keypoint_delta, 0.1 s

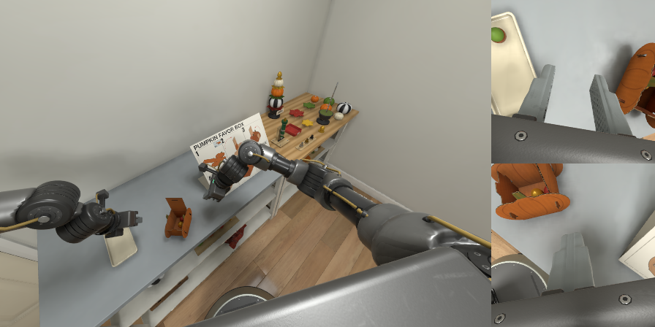R -159 575 362, -59 81 0, 1 0 100, 0. L -414 579 259, -9 91 41, 98 1 20, 37. Base. Camera 719, 0 72 69, 100 0 0

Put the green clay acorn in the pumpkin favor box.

R500500500500500496500500505 L471516493478494514483494498 B500500500
